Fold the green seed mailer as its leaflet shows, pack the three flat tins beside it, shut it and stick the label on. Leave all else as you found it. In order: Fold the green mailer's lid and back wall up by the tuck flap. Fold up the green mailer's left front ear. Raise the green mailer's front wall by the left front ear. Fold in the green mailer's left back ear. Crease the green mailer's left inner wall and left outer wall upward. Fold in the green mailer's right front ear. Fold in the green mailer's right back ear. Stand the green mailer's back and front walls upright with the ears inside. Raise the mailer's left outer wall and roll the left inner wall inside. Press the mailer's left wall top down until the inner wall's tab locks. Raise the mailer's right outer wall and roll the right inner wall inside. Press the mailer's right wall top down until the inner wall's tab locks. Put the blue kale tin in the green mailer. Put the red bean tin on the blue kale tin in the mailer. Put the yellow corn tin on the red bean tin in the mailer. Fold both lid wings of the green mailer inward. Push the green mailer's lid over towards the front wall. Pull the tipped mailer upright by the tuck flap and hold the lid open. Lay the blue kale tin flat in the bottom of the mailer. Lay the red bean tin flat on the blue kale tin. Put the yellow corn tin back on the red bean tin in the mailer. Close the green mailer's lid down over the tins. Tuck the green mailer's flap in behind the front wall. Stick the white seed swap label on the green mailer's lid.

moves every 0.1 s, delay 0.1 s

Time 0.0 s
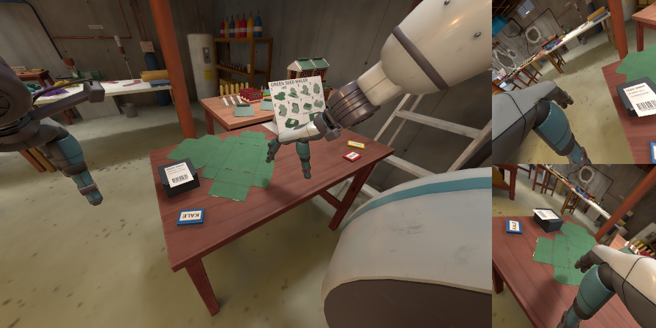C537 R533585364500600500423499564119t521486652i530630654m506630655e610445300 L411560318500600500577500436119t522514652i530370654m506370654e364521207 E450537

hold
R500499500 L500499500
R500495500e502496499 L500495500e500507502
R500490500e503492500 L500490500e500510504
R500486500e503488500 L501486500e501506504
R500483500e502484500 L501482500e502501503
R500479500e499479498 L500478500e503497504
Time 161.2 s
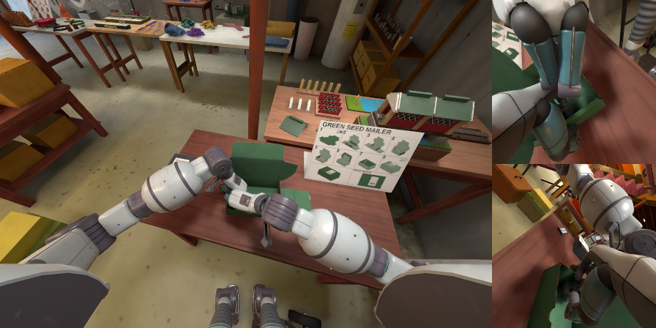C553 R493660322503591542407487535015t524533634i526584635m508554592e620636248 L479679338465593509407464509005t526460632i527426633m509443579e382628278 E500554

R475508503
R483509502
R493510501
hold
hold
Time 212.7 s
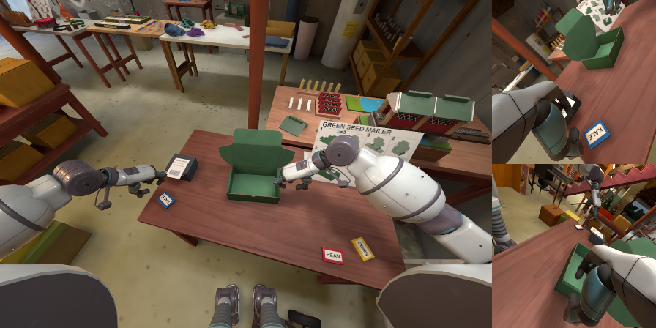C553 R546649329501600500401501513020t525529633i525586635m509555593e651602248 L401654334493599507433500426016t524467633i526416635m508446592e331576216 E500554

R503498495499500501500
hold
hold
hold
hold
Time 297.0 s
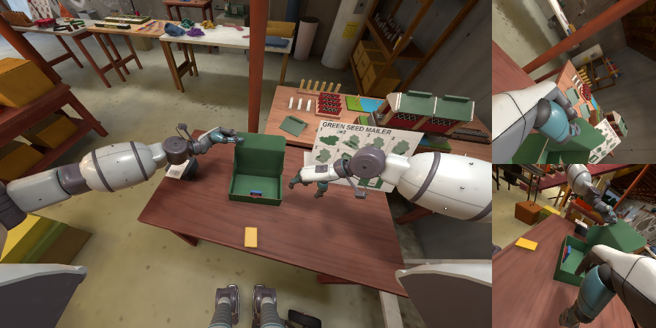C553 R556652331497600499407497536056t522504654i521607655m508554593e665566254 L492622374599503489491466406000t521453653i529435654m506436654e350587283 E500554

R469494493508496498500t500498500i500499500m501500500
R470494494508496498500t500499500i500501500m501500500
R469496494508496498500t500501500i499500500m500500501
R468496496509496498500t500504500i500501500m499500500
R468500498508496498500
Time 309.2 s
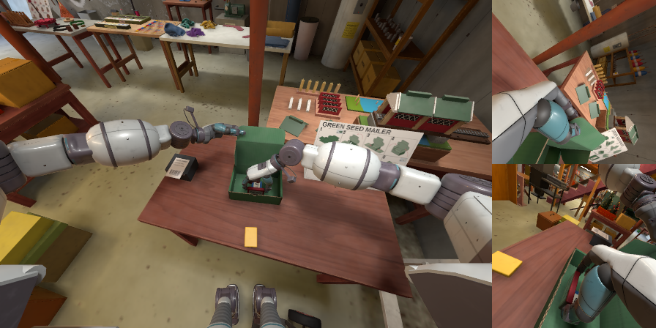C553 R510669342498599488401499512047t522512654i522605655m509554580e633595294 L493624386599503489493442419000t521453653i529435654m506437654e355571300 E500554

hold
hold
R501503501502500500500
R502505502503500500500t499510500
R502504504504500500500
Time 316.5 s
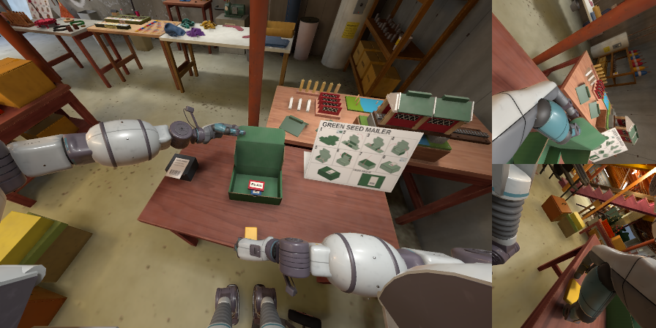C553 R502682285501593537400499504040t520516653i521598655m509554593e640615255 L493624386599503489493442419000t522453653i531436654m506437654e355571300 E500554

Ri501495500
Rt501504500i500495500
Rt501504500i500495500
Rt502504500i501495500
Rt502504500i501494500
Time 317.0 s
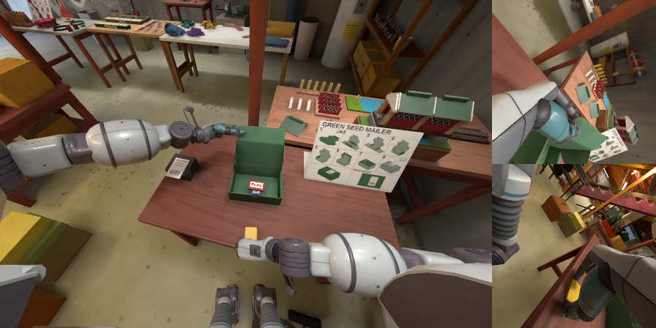C553 R502682285501593538400499504032t520520653i522592655m509554593e640615255 L493624386599503489493442419000t522453653i531436654m506437654e355571300 E500554

Rt501504500i501494500
Rt501502500i500497499
Rt501506500i501494499m500500498
R501501501499500500500t501509499i501491498m500499496
R502496503494500500500t502509499
R503490505489500501500t502510499i501490499m500500496
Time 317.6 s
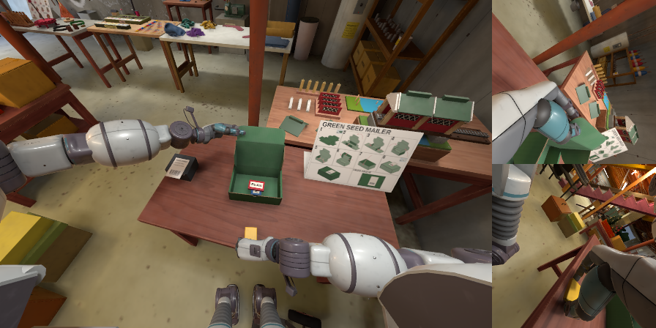C553 R502682285501593537400499504030t520521653i522590655m509554591e640615255 L493624386599503489493442419000t522453653i531436654m506437654e355571300 E500554

R503485507485500501500m500500496
R505486506483500501500m500500496
R506488506482500501500t500510499m500500496
R507490506482500501500
R507490507482500500500m500500496
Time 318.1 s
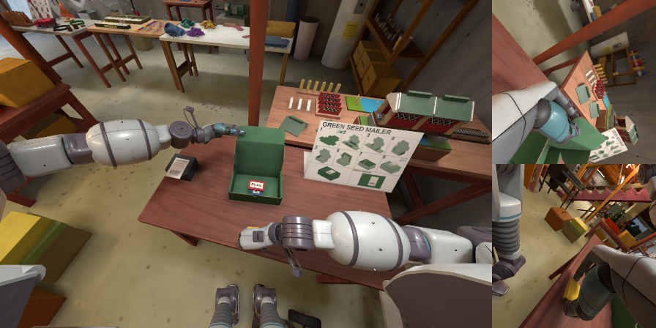C553 R505676287499599513400499504029t521522653i522589655m509554584e642606266 L493624386599503489493442419000t522453653i531436654m506437654e355571300 E500554

R507491506481500500500
R507492507481500501500
R508492507481500501500m500501498
R508493507481500501500e500485517
R507494506481500501500
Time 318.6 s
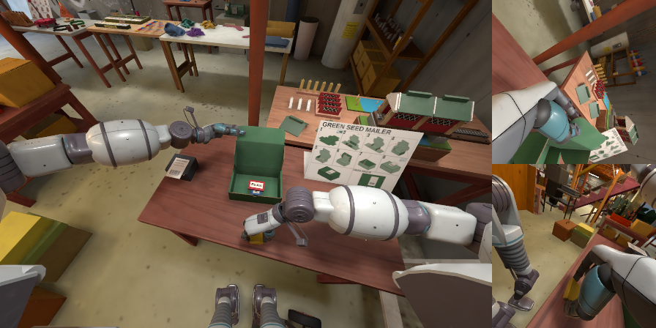C553 R508671288498598480400499505029t521522653i522589655m509554580e644597277 L493624386599503489493442419000t522453653i531436654m506437654e355571300 E500554

R507496507481500501500
R507498507481500500500
R507499507482500500500
R507499506482500501500
R507499506482500501500
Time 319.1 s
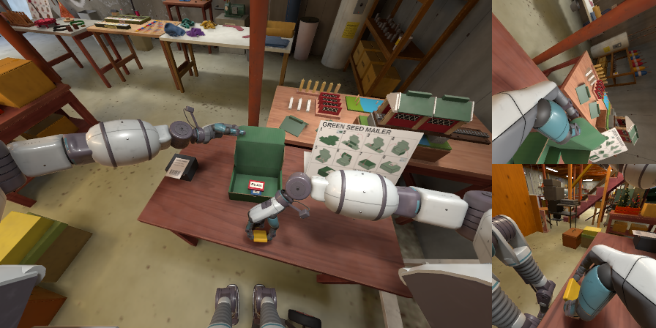C553 R512669291497586449400499505029t521522653i522589655m509555579e642595282 L493624386599503489493442419000t522453653i531436654m506437654e355571300 E500554

R507499505482499501500
R506499505482499500500
R506500505483500500500
R504500504489500500500
hold
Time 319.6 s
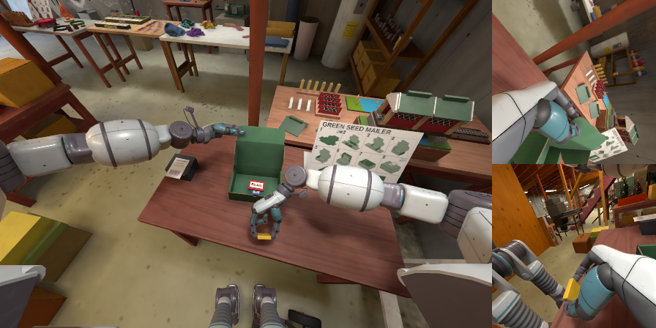C553 R515667292495565424400499505029t520522653i522589655m509555579e638599284 L493624386599503489493442419000t522453653i531436654m506437654e355571300 E500554

hold
hold
R500504500
R500508502
R500507505e497500504
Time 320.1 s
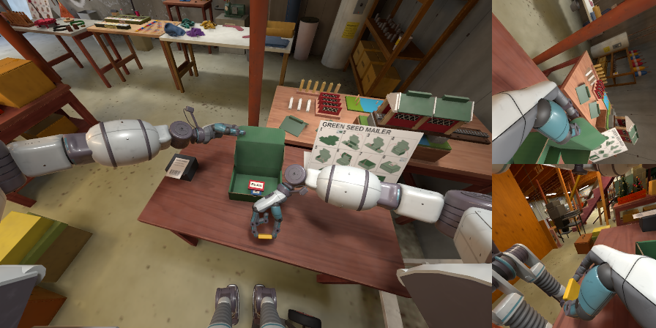C553 R516667293495562422400499505029t520522653i522589655m509555579e637600285 L493624386599503489493442419000t522453653i531436654m506437654e355571300 E500554

R500503508502500500500
R501501510503500500500
R501501510504500500500
R501500511509500499500
R501500511515500499500
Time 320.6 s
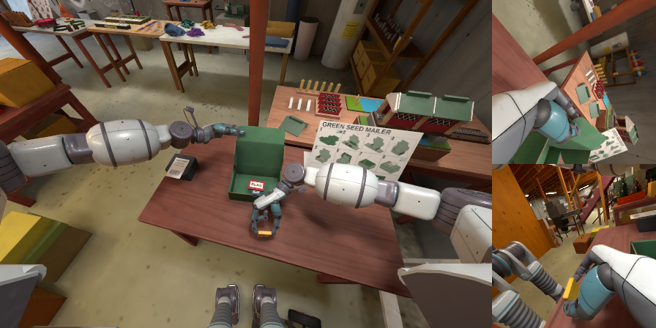C553 R516669297495565424400499505030t521522653i522589655m509555579e636600287 L493624386599503489493442419000t522453653i531436654m506437654e355571300 E500554

R500499509518500499500
R500500508519500499500
R501501507519500499500
R501502507519500500500e511488495
R500503506519500500500
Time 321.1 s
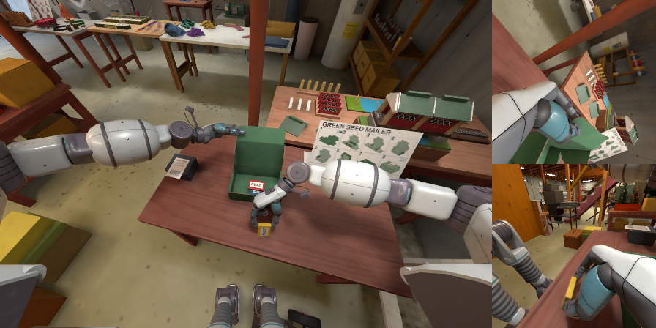C553 R516670303497585447400500505029t521522653i522589655m509555579e640595285 L493624386599503489493442419000t522453653i531436654m506437654e355571300 E500554

R500503506518501499500
R500504506518501499500
R501505505519500499500 Lt503465484m501511494
R501506504519500499500
R500507503519500500500
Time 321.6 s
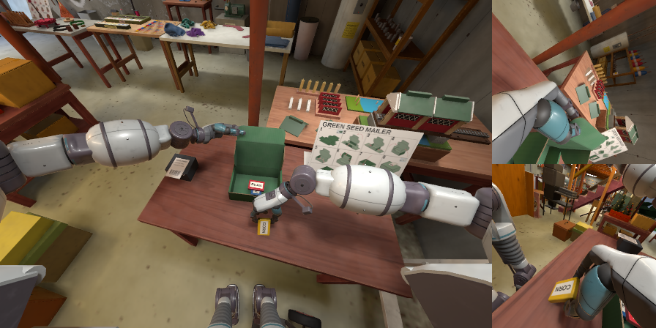C553 R517672307498598478400500505029t521522653i522589655m509555579e645591281 L493624386599503489493442419000t522453653i531436654m506437654e355571300 E500554

R500508503519500500500
R500509503519500499500
R500510503518500499500
R499510502518500499500
R500512501519500499500
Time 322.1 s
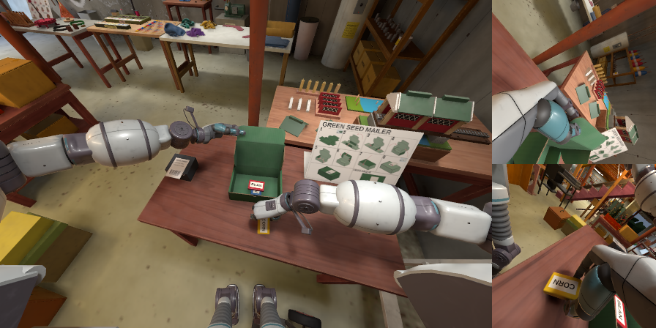C553 R517677310500599515400499505029t521522653i522589655m509555579e647595271 L493624386599503489493442419000t522453653i531436654m507437654e355571300 E500554

R500512500518500499500
R500509500512500500500
hold
hold
hold
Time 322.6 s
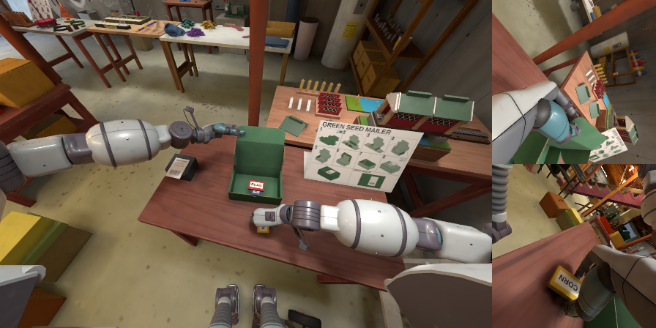C553 R516681311500594535400499504029t521522653i522589655m509555579e648600265 L493624386599503489493442419000t522453653i531436654m507437654e355571300 E500554

hold
R501489501498502500500
R500477502495503500500
R499471504494503500500
R498471506494503500500e501487515
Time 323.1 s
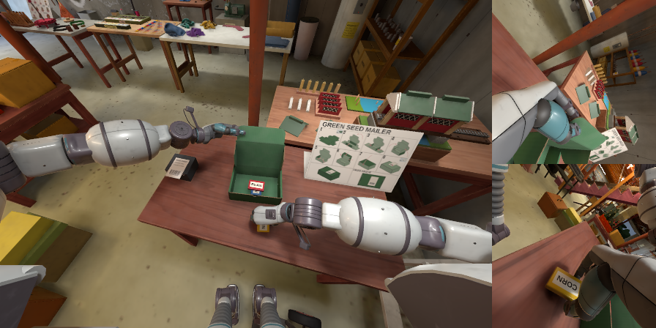C553 R516676312501595532400499507029t521522653i522589655m509555579e648598266 L493624386599503489493442419000t522453653i531436654m507437654e355571300 E500554

R497468509495503500500e500487517
R495466513497502500500e499488517
R494465514497501500500
R494467515498501500500
R496479509
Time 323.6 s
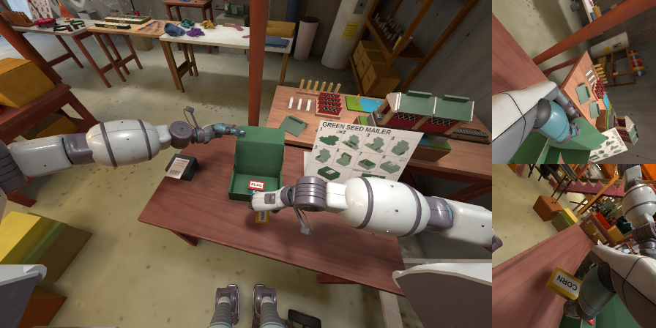C553 R515659317502597524401499511029t521522653i522589655m509555579e648592274 L493624386599503489493442419000t522453653i531436654m507437654e355571300 E500554

hold
R500500500499500500500
hold
hold
hold
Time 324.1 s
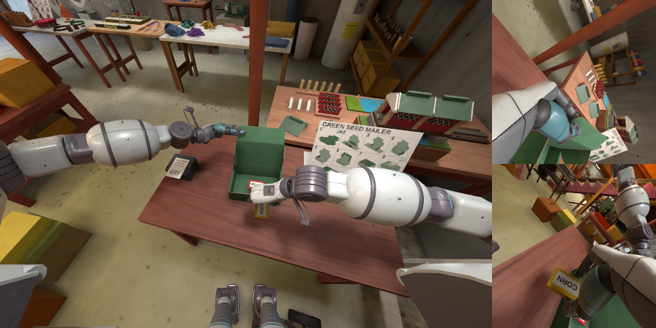C553 R514654319502597523401499511029t521522653i522589655m509555579e647590277 L493624386599503489493442419000t522453653i531436654m507437654e355571300 E500554

hold
R498500518
R497500536501500500500
R496499545
R496500544501500500500
R496499543502500500500
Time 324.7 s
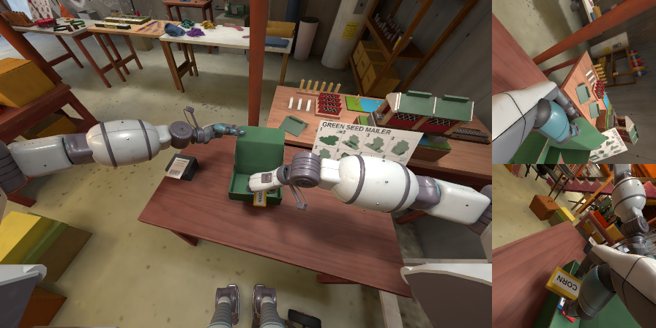C553 R512654333502597524401499511029t521522653i522589655m509555579e644590282 L493624386599503489493442419000t522453653i531436654m507437654e355571300 E500554

R496500542
R496505539502500500500e488499518
R497511535503500500500
R499520524503500500500
R501528513503500500500
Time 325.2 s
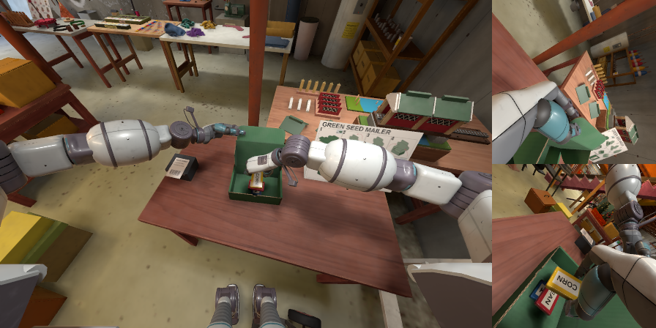C553 R510657354502596527401499511029t521522653i522589655m509555579e638590292 L493625386599503489493442419000t522453653i531436654m507437654e355571300 E500554

R501531506503500500500
R501529504503501500500
R500521502
R500515501501500500500
R500511501
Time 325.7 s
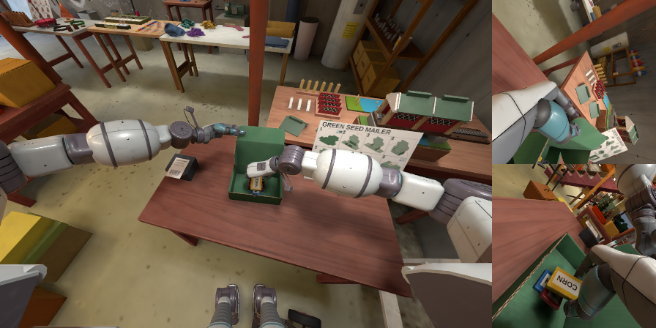C553 R511671357502595530401499512029t521522653i522589655m509555579e635597291 L493624386599503489493442419000t522453653i531436654m507437654e355571300 E500554

R500510501
R500506500
hold
hold
hold
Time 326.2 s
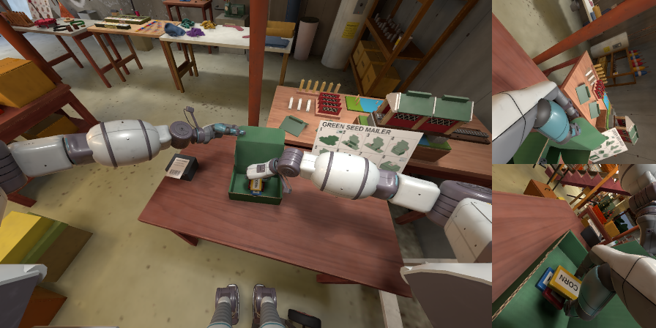C553 R511674357502595531401499511030t521522653i522589655m509555579e634598290 L493625386599503489493442419000t522453653i531436654m507437654e355571300 E500554

Rt500505499i501495499
Rt500499500i500499500
Ri500501500
hold
Rt500499500i500501500
Ri500501500
Rt500495500i499505500m500500501 Lt503465484i497523488
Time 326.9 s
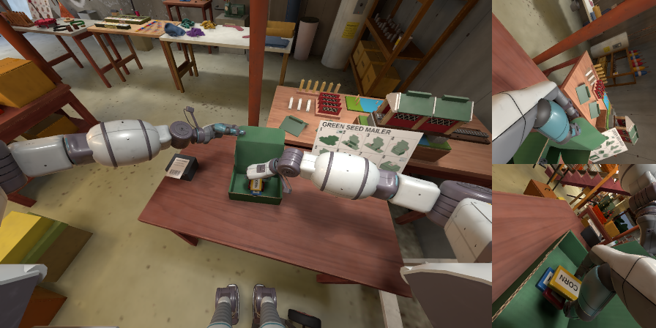C553 R511674357502595531401499511033t520520653i522591655m509555579e634598290 L493625386599503489493442419000t522453653i531436654m507437654e355571300 E500554

Rt500493500i499510499m500499507
Rt501491500i500511499m500500507
Rt501495500m500500508
Rt501498500m500500507
Rt500501500m500500506
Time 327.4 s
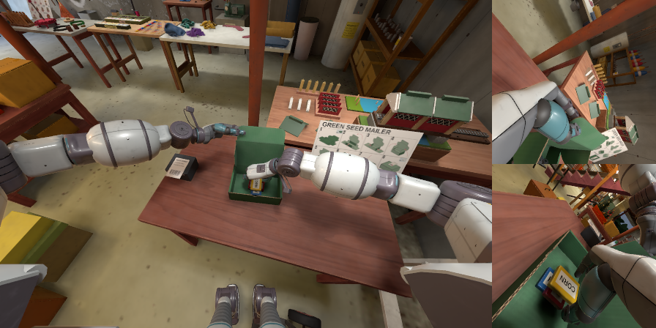C553 R511674357502595531401499511047t521511653i522603654m509554588e634598290 L493625386599503489493442419000t522453653i531436654m507437654e355571300 E500554

Rt500502500
hold
R500498500
R500493498
R500484495
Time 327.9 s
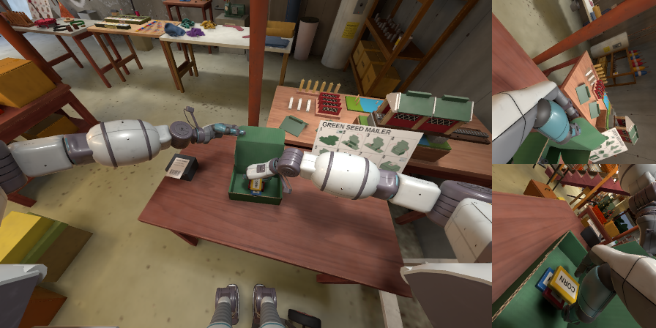C553 R511673357502595531401499511045t521513653i522603654m509554592e634598290 L493625386599503489493442419000t522453653i531436654m507437654e355571300 E500554

R500474490500501500500
R501467482497502500500
R504466472494504501500
R509467467492506502500e519482489
R517470467490507503500
